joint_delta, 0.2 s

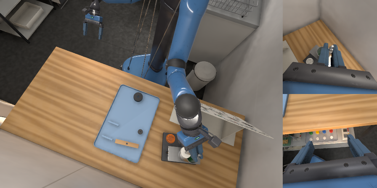R joints 21 -24 125 37 -75 124, 403 -199 963, 58 40 -71, 56 -83 -1, 94. L joints 41 29 105 -26 -89 -157, 476 684 1194, 20 74 -64, 96 -26 -1, 13. Torso joints 778. Base. Camera 629 494 1761, -25 -21 -95, -76 65 6

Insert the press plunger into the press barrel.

R501500500500499499500 L511504487505510504487 B500500500
